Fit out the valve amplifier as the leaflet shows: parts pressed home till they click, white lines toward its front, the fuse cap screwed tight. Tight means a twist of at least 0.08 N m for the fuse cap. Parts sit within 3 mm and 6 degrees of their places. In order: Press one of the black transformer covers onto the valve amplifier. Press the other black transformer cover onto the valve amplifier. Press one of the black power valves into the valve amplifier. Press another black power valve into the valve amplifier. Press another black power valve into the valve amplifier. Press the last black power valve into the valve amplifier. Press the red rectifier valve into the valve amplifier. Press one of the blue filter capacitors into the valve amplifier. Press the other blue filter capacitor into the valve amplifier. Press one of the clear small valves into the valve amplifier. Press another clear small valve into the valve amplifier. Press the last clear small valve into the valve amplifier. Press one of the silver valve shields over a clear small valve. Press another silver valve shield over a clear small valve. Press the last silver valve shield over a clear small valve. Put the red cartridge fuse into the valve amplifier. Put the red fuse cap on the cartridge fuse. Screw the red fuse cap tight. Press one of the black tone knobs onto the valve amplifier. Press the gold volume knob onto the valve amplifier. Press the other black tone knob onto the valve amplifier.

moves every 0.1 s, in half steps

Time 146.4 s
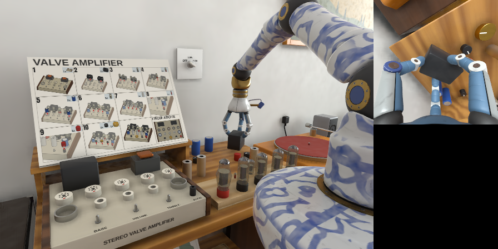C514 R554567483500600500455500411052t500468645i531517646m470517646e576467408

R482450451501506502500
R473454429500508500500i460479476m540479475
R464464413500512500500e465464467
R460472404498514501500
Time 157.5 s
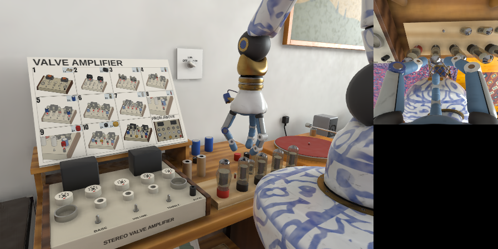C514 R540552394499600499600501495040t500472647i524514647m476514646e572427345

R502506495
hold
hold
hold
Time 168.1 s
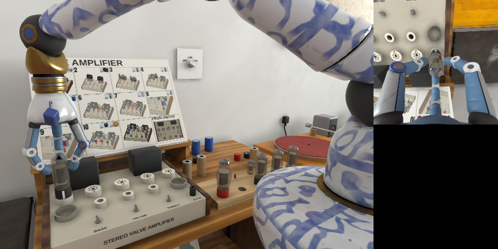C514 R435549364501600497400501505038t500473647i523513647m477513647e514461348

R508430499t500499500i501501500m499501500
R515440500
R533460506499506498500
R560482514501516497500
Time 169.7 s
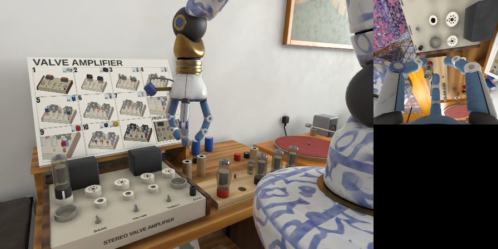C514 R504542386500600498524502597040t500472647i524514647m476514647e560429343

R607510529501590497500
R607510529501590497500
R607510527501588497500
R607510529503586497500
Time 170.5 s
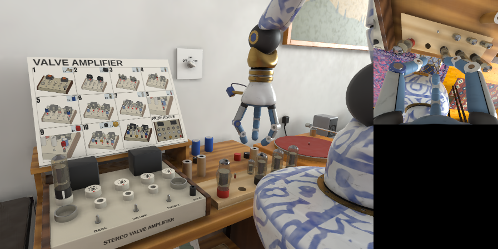C514 R549548399499600499598502517040t500472647i524514647m476514647e578426344

R546526511503512497500
R522522506
R507516501
R504508498
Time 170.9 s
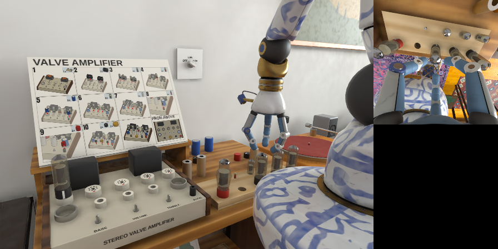C514 R554553401499600499599501512040t500472647i524514647m476514647e573427347

hold
R502498495
hold
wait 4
R500496496
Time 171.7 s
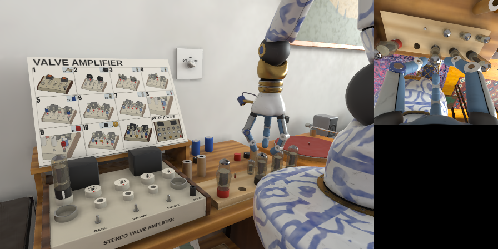C514 R555554402500600500599500512040t500472647i524514647m476514647e572427347

hold
hold
hold
R500504496
R498514496
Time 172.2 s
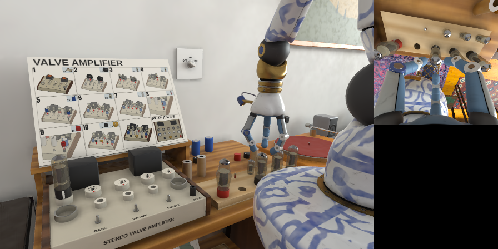C514 R554554402500600500599500512040t500472647i524514647m476514647e571428348

R498522496
R501528497
R503530497e431524544
R503530497
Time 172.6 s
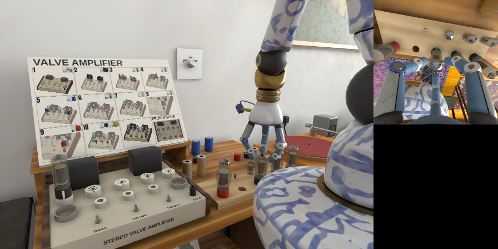C514 R554561402500600499599500512040t500472647i524514647m476514647e564430352

R503524497
R503518497t500504500i497498500m502499500
R501510497t500506500i495497500m504498500
Rt500506500
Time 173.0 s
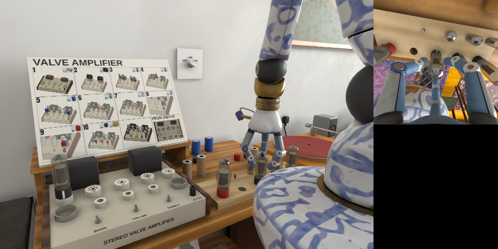C514 R554565402500600500599500512035t500475647i522513647m477513647e560431356

R501500497t500506500i495497500m504497500
Rt500506500i495497500m504497500
Rt500501499i499499499m504497500
Rt500506498i493496497m505497498
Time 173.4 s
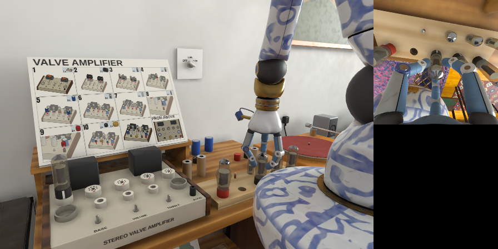C514 R554565402500600500599500512028t500479647i519511647m480511647e560431356

Rt500515492i481489489m517490490
Rt500521490i475485485m523487486
Ri477486486
R503492497t500518491
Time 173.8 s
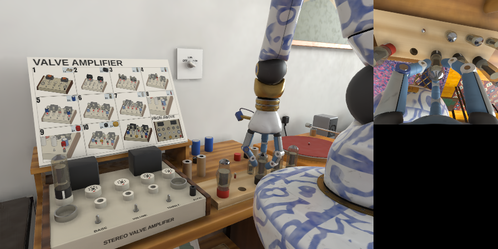C514 R554565401500600500599500512025t500481646i517511646m482511646e560431356

R503484497
R503472497
R501462497
R503450497
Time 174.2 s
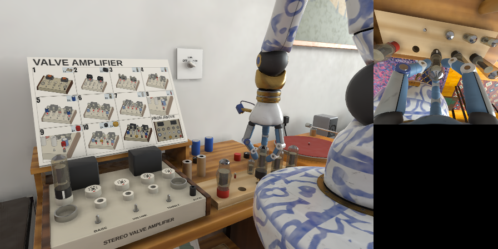C514 R554559401499600500599501512025t500481646i517511646m482511646e564429351

R502438495
R501428493t500520490i475484484m525486485
R499422492t500523488i472483481m527484482
R491424489499496498500t500525486i469482478m530483479
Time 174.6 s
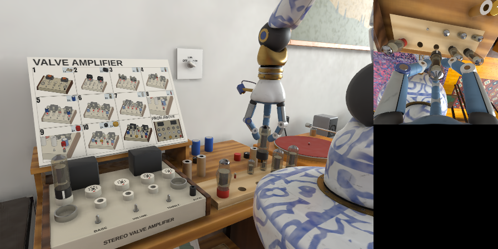C514 R553544401499600500599501513024t500482646i517511646m482511646e582426343

R474432485497488499500
R448446478497472499500
R425462470499454498500
R410478466500434500500
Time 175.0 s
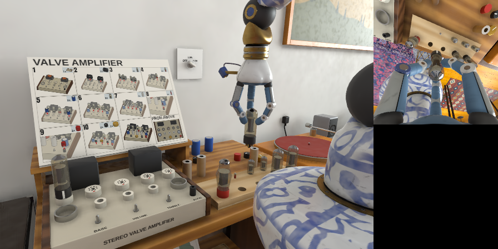C514 R543534399500600501594499533024t500482646i517511646m482511646e589426340

R406488465498418501500
R404494466498410501500
R404498466498408501500
R404500466500406500500
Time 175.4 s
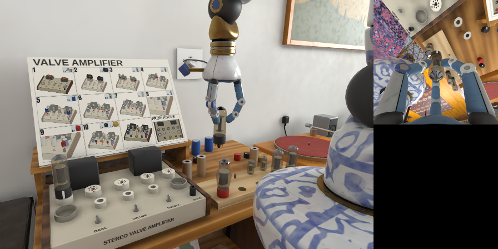C514 R519532392501600500547499588024t500482646i517511646m482511646e577426342

R405500468500404500500
R405500468498404501500
R404500466499406503500
R402500467499406503500
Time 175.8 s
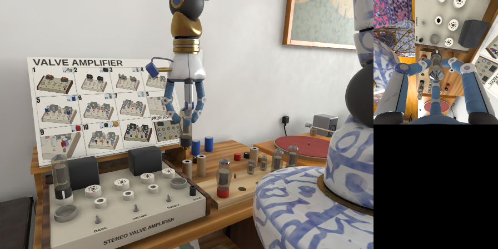C514 R498531385500600501477500597024t500482646i517511646m482511646e563428342

R405500468500404500500
R403500469500404500500e402536515
R405500468498406501500e406540517
R405500468499406503500e410544522
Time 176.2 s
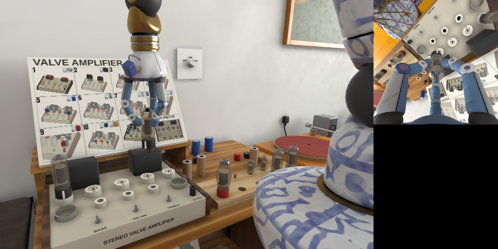C514 R479531380501600500424501565024t500482646i517511646m482511646e548433342

R405502470499408503500
R405506470501414502500
R409514473501424502500
R420528475501444502500
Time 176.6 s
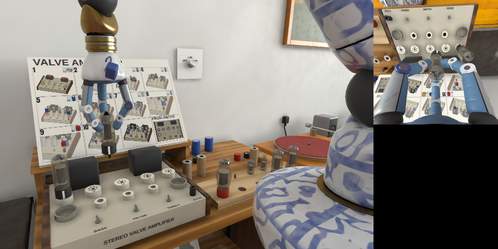C514 R456532373501600500400501499024t500482646i517511646m482511646e534441344

R437540478501464502500
R462550486499482503500
R482554492499492503500
R497544497
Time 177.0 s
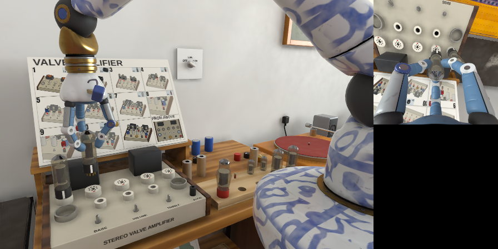C514 R448542371500600500401500486024t500482646i517511646m482511646e524449346

R501530497
R503516497t500522488i473482481m528484481
R504510498t500517492i478486487m522488487
R504506498
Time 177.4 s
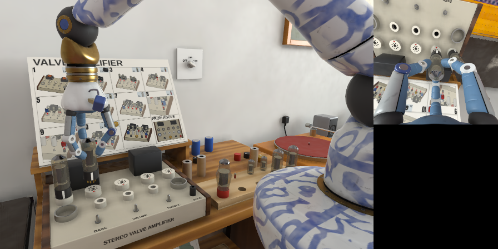C514 R448546371500600500401500486024t500481646i517511646m482511646e523450346

R503504497
Rt500518491
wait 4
R503502497
hold
hold
R504504498501502497500
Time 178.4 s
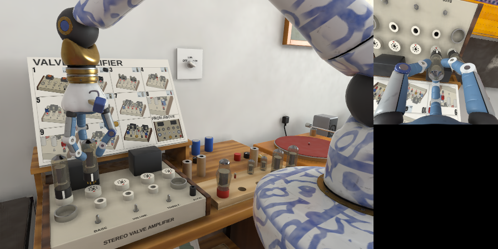C514 R448547371500600500401500486024t500481646i518511646m482511646e523450346

R506508498
R503510497
R503510497
R503510497
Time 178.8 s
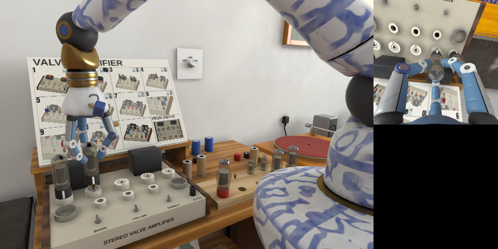C514 R448549371501600500401501487024t500481646i518511646m482511646e522451346

R503508497
R501508497
R501510497
R503514497
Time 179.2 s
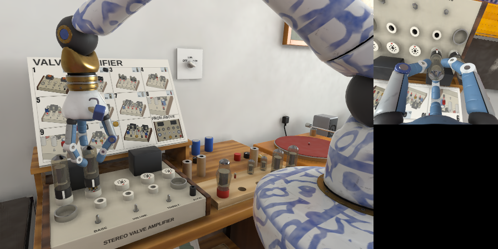C514 R448550371501600500401501487024t500481646i517511646m482511646e521452346

R503520497
R503522497t500520490i475485484m525486484
R503524497t500522488i472483481m528484481
R503528497t500524486i469482478m530483478
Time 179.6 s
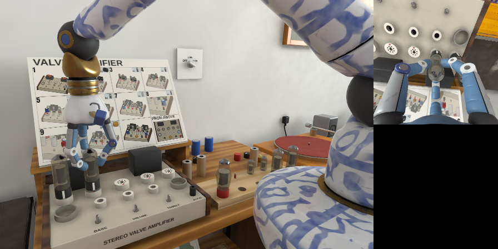C514 R448553371500600500401500487024t500482646i517510646m482511645e521453346

R503532497t500525486m529483480
R501526497
R503524497
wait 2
R503508497
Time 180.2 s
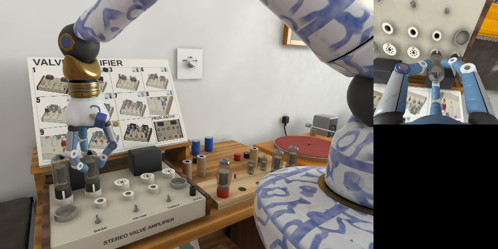C514 R448554371500600500401500487024t500482646i517511646m482511645e520453347

R503496497
R503494497
Rt500522488i472483481m527484483
Rt500523487i471482480m528483481
Rt500525486i470482478m530483480
Rt500519490i476486485m523487486
R503500497t500507497i491495496m508495496
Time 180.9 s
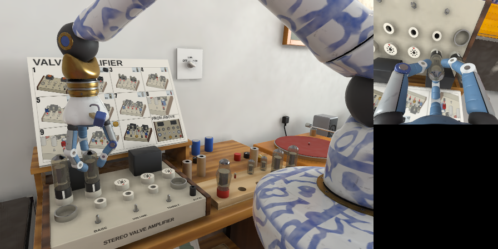C514 R448553371501600500401501487024t500482646i517511646m481511646e521453346

R503506497t500499500i501500500m499500500
Rt500499500i501500500
Rt500498500i501501500m499501500
Rt500498500i501501500m499501500
Rt500494500i504502500m496502500
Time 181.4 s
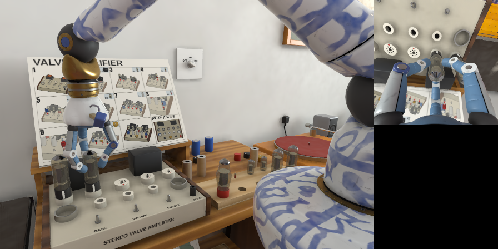C514 R448554371501600500401501487029t500479646i519512647m479512646e521453347

Ri505502500m495502500
Ri503501500m497502500
R502494499t500498500m500500501
R502482499
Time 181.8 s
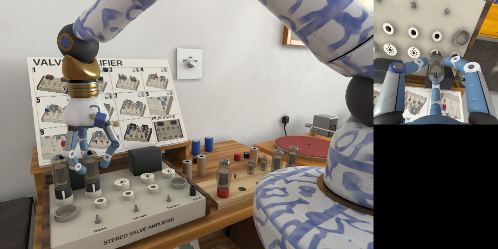C514 R448553371501600500401501487039t500474646i523514647m475514646e521453347

R503462497
R503442497
R506434498t500499500i501500500m500500499
R510440498
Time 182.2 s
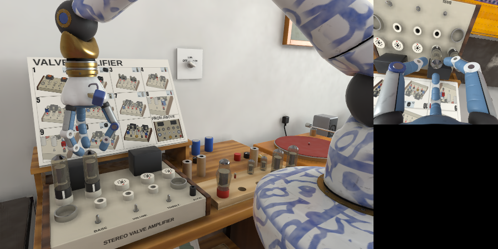C514 R448542371501600500401501487038t500473646i523514647m476514647e524449346

R523456503500506500500m499500500
R546474511500512500500
R570492518499524498500e521484509
R588504524499542498500
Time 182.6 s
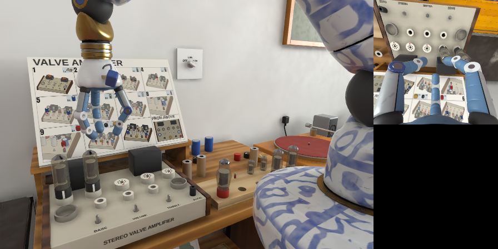C514 R458535374501600500400501497040t500472646i524514647m475514647e533442345

R596510527502560499500
R601510530502576499500
R600510528500586500500
R600512528500592500500
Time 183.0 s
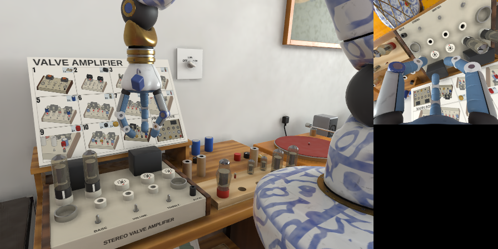C514 R479537381500600500413500550040t500472646i524514647m475514647e546434343

R600512528501592497500
R600510528501590497500
R600510528500592500500
R600510528500592500500
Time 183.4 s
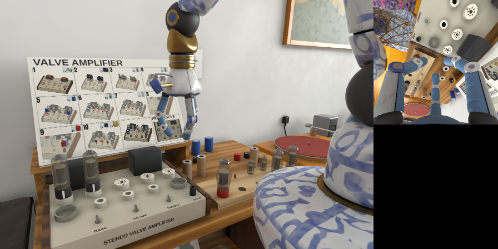C514 R501540388499600500467500594040t500472646i524514647m475514647e558430343

R600510528501590497500
R599510526501590497500
R601508525502592499500
R601508525499592498500
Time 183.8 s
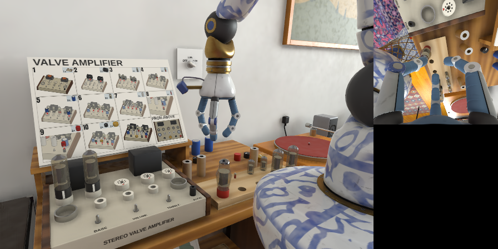C514 R522542395499600500535500594040t500472646i524514647m475514647e569427343

R602508527499592498500
R601506525501592497500
R601506525501590497500
R601506525501584497500
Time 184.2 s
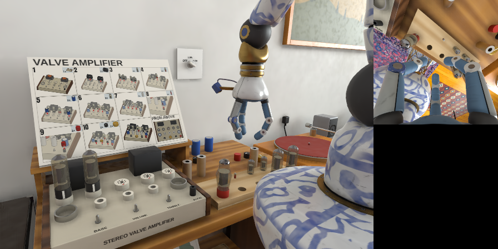C514 R541544400499600499583501556040t500472646i524514647m475514647e577426344

R599506526501572497500
R595506526501554497500
R580512521501536497500
R561522516503520497500e416516548
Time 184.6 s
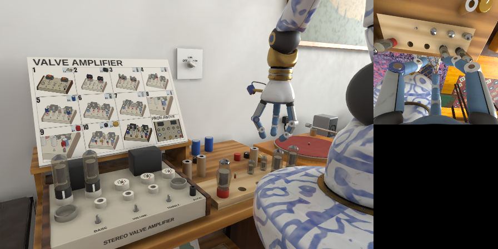C514 R564547407499600499600502508040t500472646i524514647m475514647e577427346

R539526510503510497500e413520551
R519522503e424520547
R508514499
R503506497
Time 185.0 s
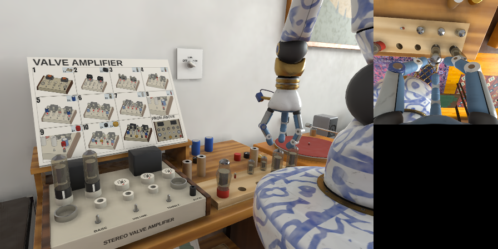C514 R569553409499600499600501503040t500472646i524514647m475514647e569428351

hold
hold
hold
hold
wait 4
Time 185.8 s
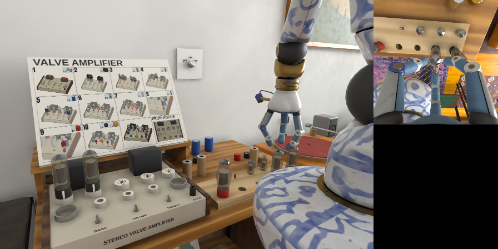C514 R568553410500600500600500504040t500472646i524514647m475514647e568428351

R500504496
R500514496
R500524496
R501528497
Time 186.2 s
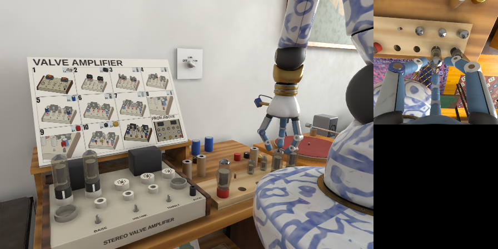C514 R568558409500600500600500504040t500472646i524514647m475514647e565430354

R503532497
R503532497
R501526497
R501518497t500502500i497499500m503499500
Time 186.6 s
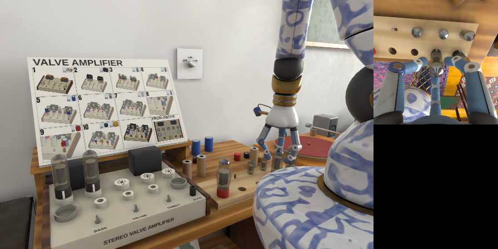C514 R568564409500600500600500504040t500472646i524514647m475514647e561432361

R504510498t500505500i495497500m505498500
Rm505498500
R501502497t500504500i496497500m505497500
Rt500504500i495497500m505497500
